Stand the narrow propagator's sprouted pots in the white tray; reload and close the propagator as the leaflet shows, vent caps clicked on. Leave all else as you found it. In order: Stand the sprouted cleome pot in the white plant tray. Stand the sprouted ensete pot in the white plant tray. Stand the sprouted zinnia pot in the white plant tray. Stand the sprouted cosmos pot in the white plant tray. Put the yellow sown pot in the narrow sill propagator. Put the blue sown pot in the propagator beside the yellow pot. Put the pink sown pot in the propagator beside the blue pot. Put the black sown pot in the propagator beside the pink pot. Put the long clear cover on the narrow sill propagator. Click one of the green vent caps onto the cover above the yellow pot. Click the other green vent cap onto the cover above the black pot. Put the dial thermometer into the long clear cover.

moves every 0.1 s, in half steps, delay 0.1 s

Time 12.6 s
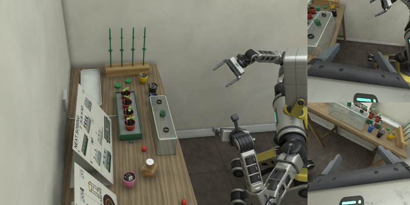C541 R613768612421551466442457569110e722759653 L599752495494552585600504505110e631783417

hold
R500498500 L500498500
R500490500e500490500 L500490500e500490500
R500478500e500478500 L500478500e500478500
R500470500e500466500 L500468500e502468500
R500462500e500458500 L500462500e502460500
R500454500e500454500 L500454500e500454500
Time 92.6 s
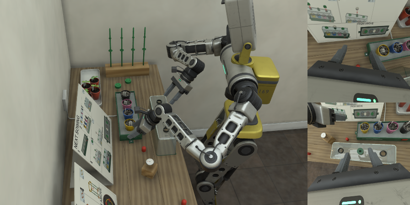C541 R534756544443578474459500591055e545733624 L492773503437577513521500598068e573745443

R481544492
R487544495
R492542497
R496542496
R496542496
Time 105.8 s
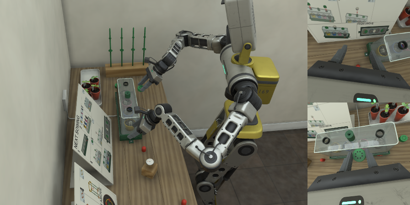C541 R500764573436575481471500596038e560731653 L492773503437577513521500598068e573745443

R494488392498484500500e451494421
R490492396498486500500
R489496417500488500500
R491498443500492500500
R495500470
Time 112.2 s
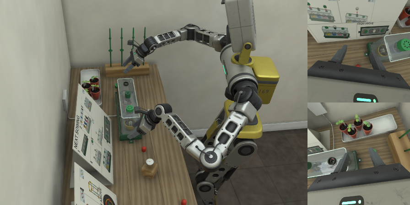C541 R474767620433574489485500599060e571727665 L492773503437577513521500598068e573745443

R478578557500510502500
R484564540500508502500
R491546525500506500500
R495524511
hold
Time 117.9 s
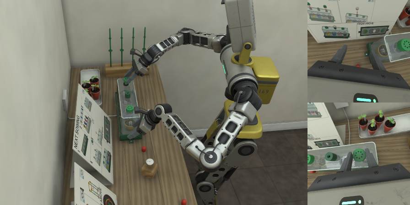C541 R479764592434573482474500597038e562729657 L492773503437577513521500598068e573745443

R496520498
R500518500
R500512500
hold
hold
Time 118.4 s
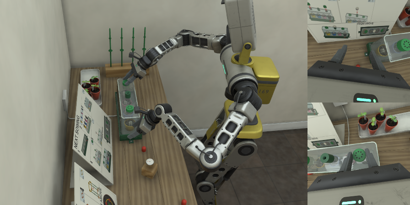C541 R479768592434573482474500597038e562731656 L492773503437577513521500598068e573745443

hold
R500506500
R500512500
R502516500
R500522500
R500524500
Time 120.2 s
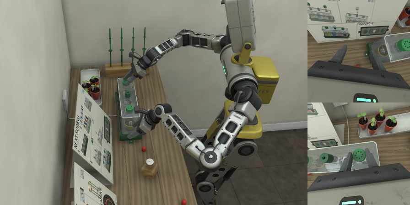C541 R479768592434573483474499597038e562731656 L492773503437577513521500598068e573745443

R500508500
R502506500
R502502500500500500522
hold
R500502500
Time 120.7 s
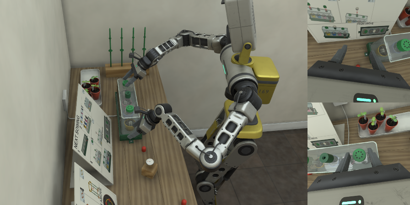C541 R479769591434573482474500597060e562732656 L492773503437577513521500598068e573745443

hold
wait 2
R504474502 L516498484500492500500
R513446505500502500507 L534496466500484500496
R526434519500504500500 L551492450500476498500
R540440536500506498516 L560492441500472498497
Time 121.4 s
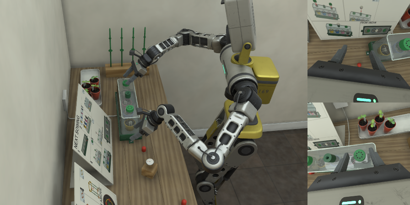C541 R480763592434573483475500597065e562729657 L496772500436577510515500599064e576744440

R553456556500510496500 L563492436500470498500
R562474569501512494513e556470554 L565492436500470496500
R567482573501514494500 L563490438500470498500
R564486571502514496506 L560492441500472498497
R551490557502512496500 L547494452500478498500
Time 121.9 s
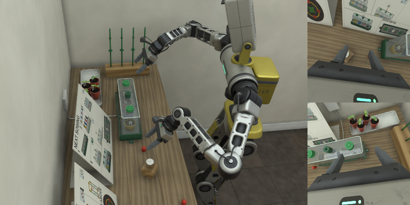C541 R495752608435575490485500599094e575722669 L513770483438578492487500599061e590736430

R535494540500508496500 L533496468500484498500
R516498520500504498500 L516498484
hold
hold
hold
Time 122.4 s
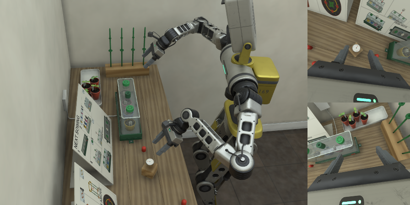C541 R503750617436577494491500600100e584719675 L521768475440578485475500597058e597730426

R500500500 L487522493
L477540489
L479546490
L485544494
L491542495
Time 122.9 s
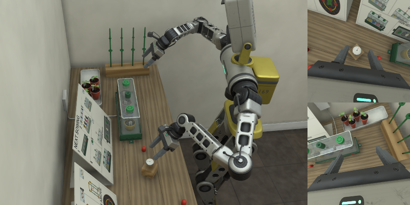C541 R503750617436577494491500600100e584719675 L517775473440579485475500597058e596733427

L494542497e499512506
L494544501e497512506
L494542499
L494538499
L496532498
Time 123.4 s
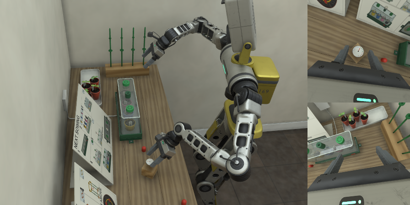C541 R503750617436577494491500600100e584719675 L515787473440579485475500597058e596737428

L498518498
L500506500
hold
hold
L500500500500498500460
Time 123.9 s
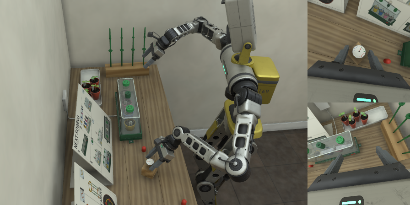C541 R503750617436577494491500600100e584719675 L514792473440578485475500597058e596739429

L500500500500498500460
L500500500500500500460
L500500500500500500490
L500500500500500500490
L500500500500500500490
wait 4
L500472500
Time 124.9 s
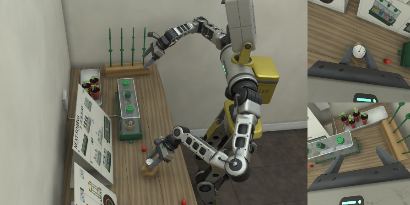C541 R503750617436577494491500600100e584719675 L514792473440578484474500597036e596739429

L500444500
L498428502
L497428510500502500500
L488434540500512500500
L480442573500524500500
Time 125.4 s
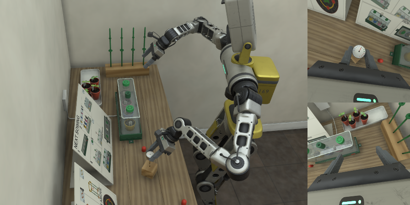C541 R503750617436577494491500600100e584719675 L514778474440578485475500597036e595735428

L476448591500528500500
L475450597500530500500
L475450599500530500500
L475452599500530500500e421506553
L475454601500530500500
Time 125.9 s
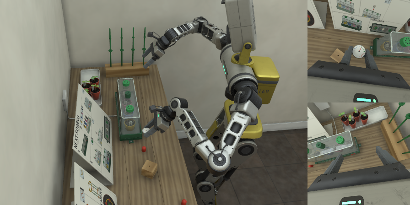C541 R503750617436577494491500600100e584719675 L508763498438579500501500600036e577742438

L475456603502532500500
L476460605502532500500
L478464605500530502500
L478470605500530502500
L478472607502530500500
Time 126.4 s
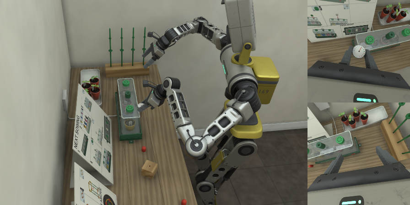C541 R503750617436577494491500600100e584719675 L501751527441579518530500595036e557740456

L478476609502530500500
L480482605500530502500
L485486584500524502500
L491490559502516500500
L495496531502508500500
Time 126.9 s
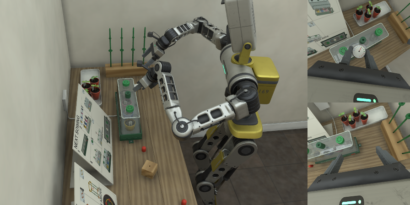C541 R503750617436577494491500600100e584719675 L496745555448579533555501584036e546736476

hold
hold
hold
hold
hold
L479504512
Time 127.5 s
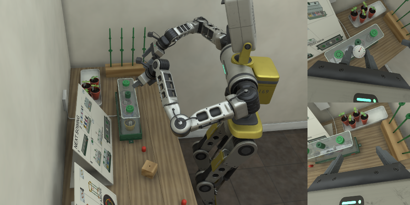C541 R503750617436577494491500600100e584719675 L495745559450579536558500582036e545735479

L459510525
L451512534
L453512533
L466514522
L481518512
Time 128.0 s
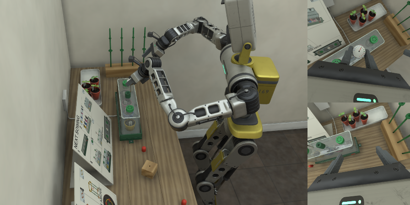C541 R503750617436577494491500600100e584719675 L486747565450579536558500582036e543733487

L493520505
L498520502
L500514500
hold
hold
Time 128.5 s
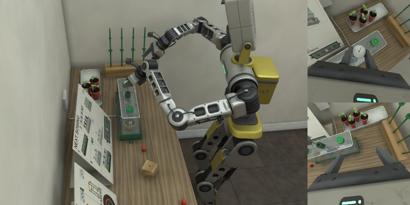C541 R503750617436577494491500600100e584719675 L483752567449579536558500582036e543735488

hold
L500516500
L500534500
L500540498
L500538498
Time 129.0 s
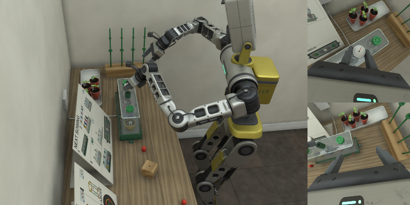C541 R503750617436577494491500600100e584719675 L483757567450579536558500582036e544737488

L500538500
L500536500
L500520500
L500506500500500500522
hold
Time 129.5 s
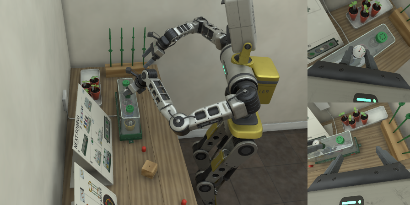C541 R503750617436577494491500600100e584719675 L483765567449579536558500582036e546741487

hold
hold
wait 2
L504470498
L511440489500500500504
L520436466500496500500
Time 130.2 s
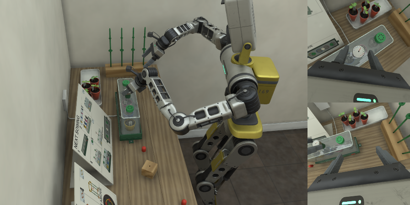C541 R503750617436577494491500600100e584719675 L484761566449578536558500582058e546740487

L529450438500490500505
L535470416500486502500
L539490401500482500506
L540500395500482500500
L540500395500482500506
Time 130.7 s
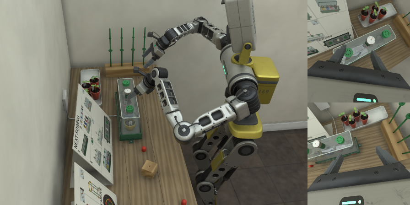C541 R503750617436577494491500600100e584719675 L493751545445578530547500588073e549738471

L540500395500480500500
L540500395500480500506e556506423
L540500395500482500500
L540500395500482500506
L540500395500482500500
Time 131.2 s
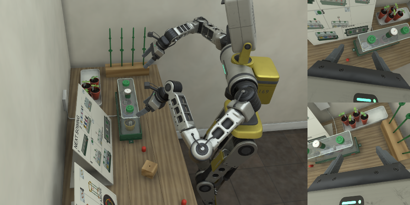C541 R503750617436577494491500600100e584719675 L504750516439577520531500595091e563739449

L540500393500480500506
L540500395500480500500
L539500401500482500503
L531500420500486500500
L522498443500490500500
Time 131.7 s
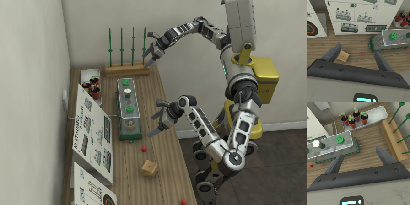C541 R503750617436577494491500600100e584719675 L515750488436576509514500599100e588730428

L511500471
L503500492
hold
hold
hold
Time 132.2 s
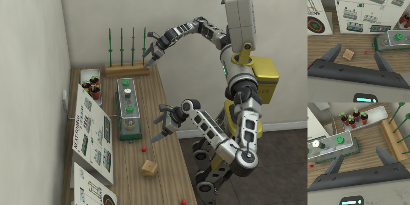C541 R503750617436577494491500600100e584719675 L517750483436576508511499599100e597723424

hold
hold
hold
hold
hold
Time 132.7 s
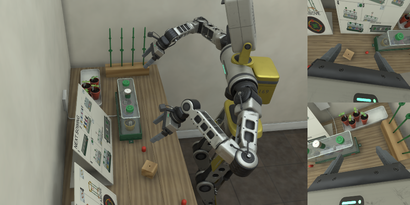C541 R503750617436577494491500600100e584719675 L517750483436576507511500599100e597723424

done
